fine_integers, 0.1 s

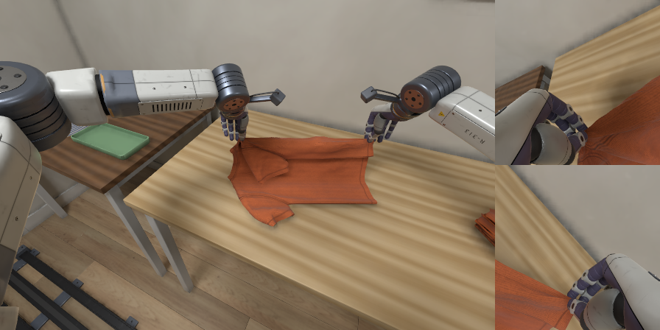R 698 -305 149, 2 0 -100, 100 -8 2, 0, tips 17 47 121, 21 60 127, 4 54 125, -12 50 122, -28 52 109. L 664 79 150, 2 0 -100, -100 -8 -2, 0, tips 19 -50 121, 22 -61 127, 5 -52 124, -12 -49 122, -28 -52 109. Base. Camera 134 8 512, 75 7 -66, 10 -100 0
69754,-30493,14866,22983,21215,217,0,1707,4718,12130,2128,5999,12674,392,5416,12477,-1211,4971,12173,-2778,5199,10935,66413,7899,14959,-22977,21183,-217,0,1878,-4991,12051,2191,-6125,12694,503,-5229,12413,-1215,-4946,12181,-2761,-5157,10942,0,0,0

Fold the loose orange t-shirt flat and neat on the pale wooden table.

71361,-30339,13466,23035,21077,324,0,2123,8104,9874,1937,3001,11265,508,4353,11907,-1212,4965,12174,-2773,5195,10936,68007,8153,13559,-22959,21131,-292,0,2137,-8125,9904,1898,-3120,11307,513,-4208,11883,-1216,-5030,12183,-2755,-5153,10943,-3,0,3
